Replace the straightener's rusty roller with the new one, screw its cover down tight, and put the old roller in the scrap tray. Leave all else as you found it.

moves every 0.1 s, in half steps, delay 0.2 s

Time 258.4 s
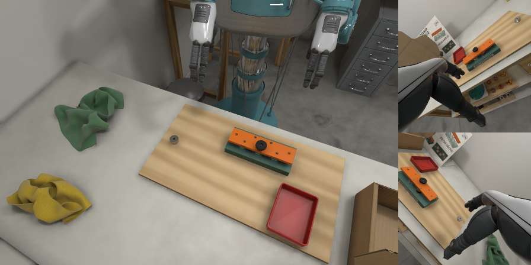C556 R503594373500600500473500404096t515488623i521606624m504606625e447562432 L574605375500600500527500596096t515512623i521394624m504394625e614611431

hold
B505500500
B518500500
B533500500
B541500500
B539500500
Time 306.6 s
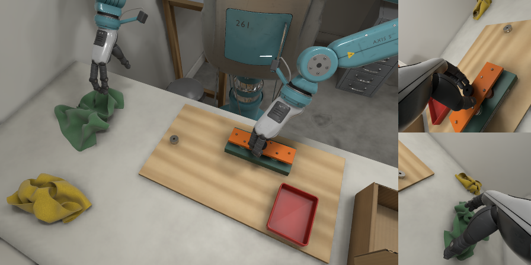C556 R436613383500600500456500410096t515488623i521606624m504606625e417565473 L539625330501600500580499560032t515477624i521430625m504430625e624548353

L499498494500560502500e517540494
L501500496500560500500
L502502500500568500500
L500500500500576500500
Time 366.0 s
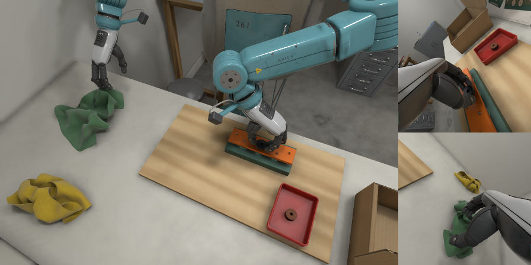C556 R436613383499600501454501411060t515509625i521584625m504584626e417569471 L538625329500600500409500541021t515473625i525437626m506437626e583557353

L500500500500608502500t501483495i498508497m500504497
L500500500500614500500t501483495i498508497m500506497e586472491
L500500500500614500500e592474496
L500500500500612500500
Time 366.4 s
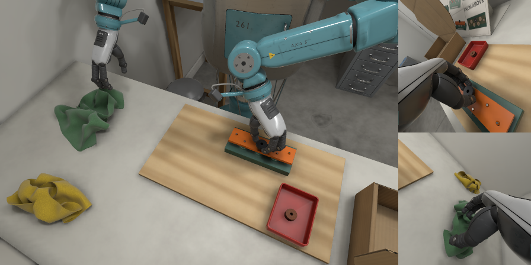C556 R436613383499600501454501411060t515509625i521584625m504584626e417569471 L538625329500600500454500589020t516472624i524438626m506437625e597551351

L500500500502612500500t500485496
L502500500502612501500e601502508
L502500500500602502500
Re500500498 L502500501500590502500e550490512
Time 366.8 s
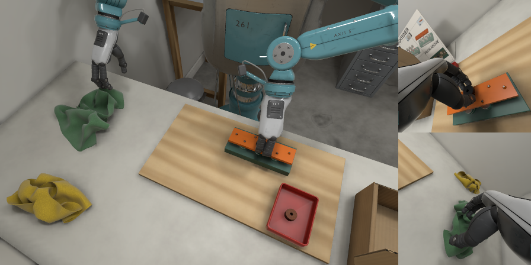C556 R436613383499600501454501411060t515509625i521584625m504584626e417569471 L538625329501600500535500594020t516472624i524437625m506437625e618550351

L502500501502582500500
L502500500502572500500
L501500498500564502500
L500500498500560502500e517548492
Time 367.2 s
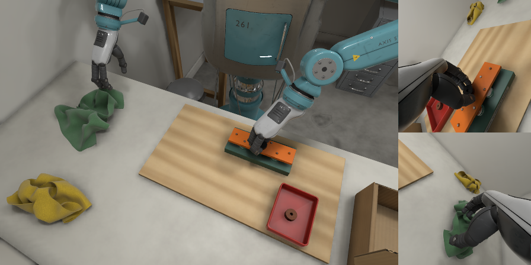C556 R436613383499600502454501411060t515509625i521584625m504584626e417569471 L538625329501600500585499552020t515471624i524436626m506436625e625548353

L500500498502562500500
L501500498502570500500
L501500498500576500500
L502500500500584500500
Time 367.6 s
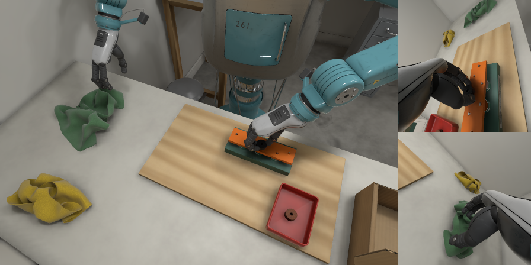C556 R436613383499600501454501411060t515509625i521584625m504584626e417569471 L538625329501600500600499509020t515471624i524437626m506436625e627560351

L500500500500600500500e430542484
L500500498500610500500
L500500498500614500500
L500500500500614500500e370508501
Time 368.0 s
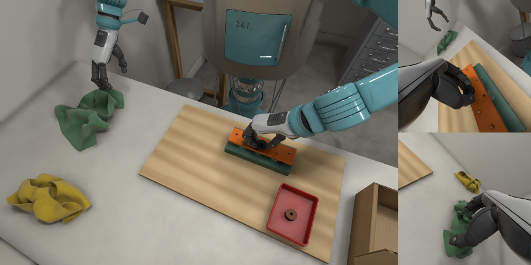C556 R436613383499600501454501411060t515509625i521584625m504584626e417569471 L538625329500600500583500445020t515471624i524437626m506436625e614569348

L500500500500614498500
L500500500498594499500
L500500500498550499500
Lt499486496
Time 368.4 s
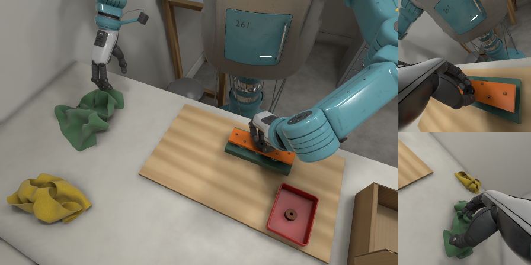C556 R436613383499600502454501411060t515509625i521584625m504584626e417569471 L538625329499600501517501401020t515471624i524437625m506437625e589571350

hold
L500498500
hold
hold
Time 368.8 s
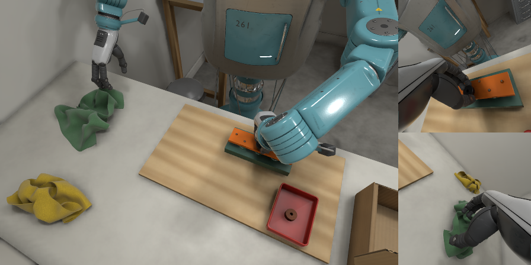C556 R436613383499600501454501411060t515509625i521584625m504584626e417569471 L538625329499600500504500400020t515472624i524437625m506437625e587571351

hold
L500500500500498500500t500488497i499507498m500505498
L500500500500492500500t500495499i500503499m500502499
L500500500500482500500t500501500i500499500m500499500
L500500500500468500500t500501500m500499500
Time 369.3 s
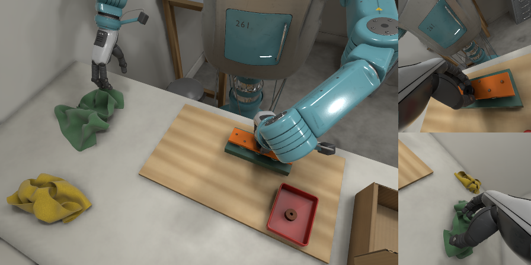C556 R436613383499600501454501411060t515509625i521584625m504584626e417569471 L538625329500600500505500400020t515472624i524437625m506437625e587571351

L500500498500436500500t500502500i499498500m500498500e573494486
L501500498500404500500t501502500i500498500m500498500
L502500500500388500500t501504500i500495500m500495500e628488493
L502500500500386502500t501503500i500494500m500495500
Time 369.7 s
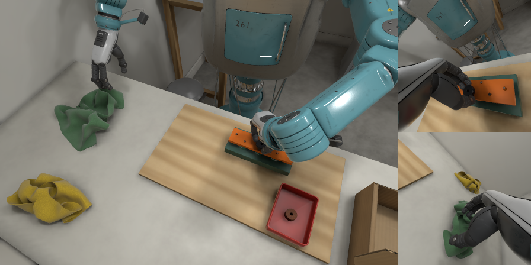C556 R436613383499600501454501411060t515509625i521584625m504584626e417569471 L538625329500600499540499408025t514474624i524434626m506434625e602571348

L500498500500386502500m500497500e608472513
L500498500500388502500i500498500e585448518
L500498502500406502500i500501500
L500500502500424502500e527434516
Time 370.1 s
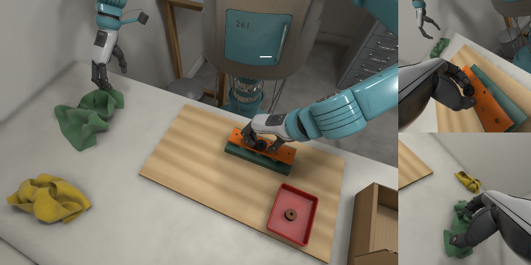C556 R436613383499600501454501411060t515509625i521584625m504584626e417569471 L538625329501600499595499468033t515477624i524429626m506430625e624564350

L500502500499434502500
L500500500500436502500
L500498502502440500500t500499500e484448510
L500498502500442500500
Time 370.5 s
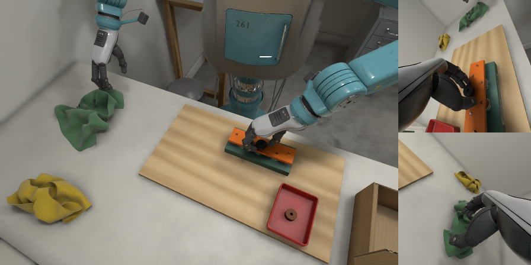C556 R436613383499600502454501411060t515509625i521584625m504584626e417569471 L538625329500600499597500523032t515477624i524430626m506430625e626549353

L500500500500440500500
L498500500500430500500
L498500499500412500500
L498498499499398502500
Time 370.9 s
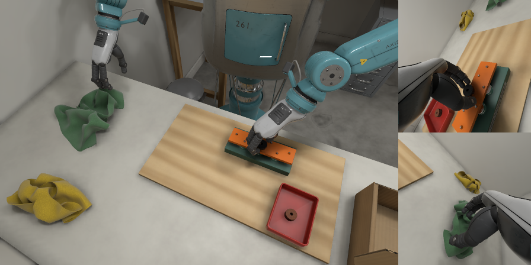C556 R436613383499600501454501411060t515509625i521584625m504584626e417569471 L539625330501600500578499563032t515476624i524430626m506430625e622546353

L500498498498390500500e420500491
L500500500500386500500
L498500500500384500500e399504500
L500502500500386498500
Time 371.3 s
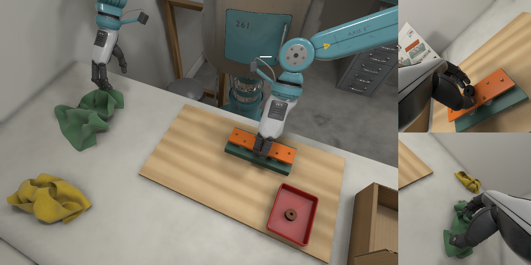C556 R436613383499600501454501411060t515509625i521584625m504584626e417569471 L538625329500600500514500599032t515476624i524430626m506430625e607547351

L500502502501386498500
L500502502501386498500e416530510
L499500502501386498500
L499500502500408498500
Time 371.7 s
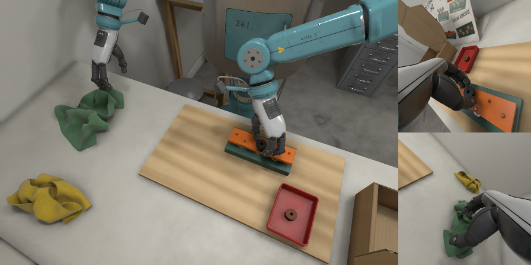C556 R436613383499600502454501411060t515509625i521584625m504584626e417569471 L539625329499600500436500577032t515476624i524430626m506430625e588552353

L500502502500452500500
L500502502500486500500
L500500502
hold
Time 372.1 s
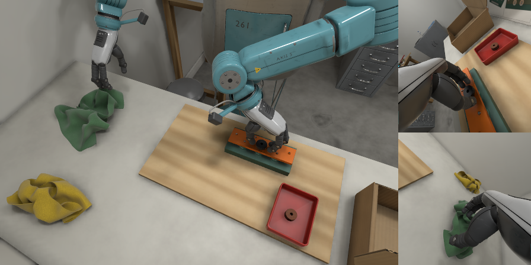C556 R436613383499600501454501411060t515509625i521584625m504584626e417569471 L538625329500600500406500533032t515476624i524430626m506430625e581556354

L500500498500502500500t500495500i500506500m500504500
L500500498500504500500t500489500m500510500
L500500500500512500500i500506500m500510500
L500500500500522500500t500501500i500506500m500505500
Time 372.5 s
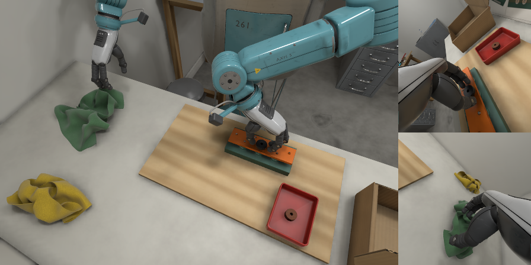C556 R436613383499600501454501411060t515509625i521584625m504584626e417569471 L538625329500600500406500534027t515474624i524433626m506432625e581556354

L502502500500544500500t500496498i500503499m500501499
L502502500500578500500t500489497i499505498m500503498e544468493
L500500500500604500500t501482495i499506498m500505498
L500500500500612500500t501482495i499507498m499506498
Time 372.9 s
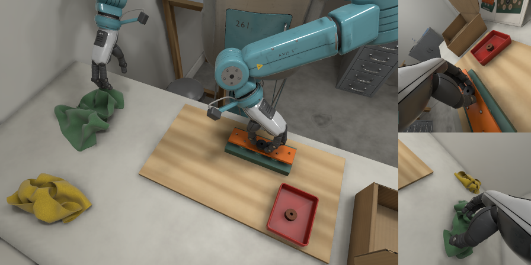C556 R436613383499600501454501411060t515509625i521584625m504584626e417569471 L538625329500600500417500556022t516473625i524437626m507436625e586552353

L502500500500614500500t500482495i499508498m499507497e589474493
L501500498500614502500t500483495
L500500498502614501500e599492500
L500500500502614500500
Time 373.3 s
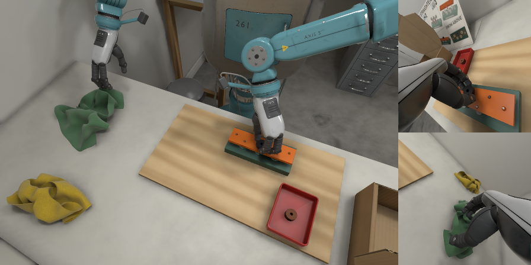C556 R436613383499600501454501411060t515509625i521584625m504584626e417569471 L538625329501600500486501599019t516471624i524437626m506437625e604547351

L502500500500608500500e589502509
L502500500500594502500
L502502500502584501500e538488511
L502502500502576501500
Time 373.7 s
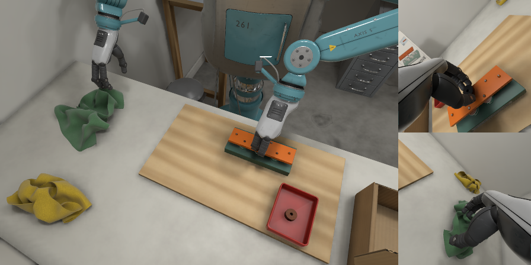C556 R436613383499600501454501411060t515509625i521584625m504584626e417569471 L538625329501600500561500579019t516471624i525436626m506436625e622547353

L500500498500564502500
L500500498500558500500e519536493
L500500498500556500500e526570487
L500500498500562500500t500486496m501507498
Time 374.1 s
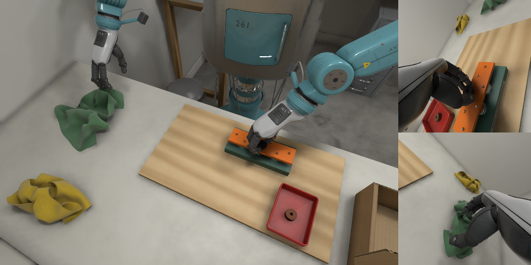C556 R436613383499600501454501411060t515509625i521584625m504584626e417569471 L538625329501600500593500538019t515470624i525436626m506436625e625548353

L500500498500572500500t500488497i498507498m501506498
L500502498500578500500t500485496i498508498m500507498
L500502498500590502500t500484495i498509497m500508497
L500502500500604500500e422540484
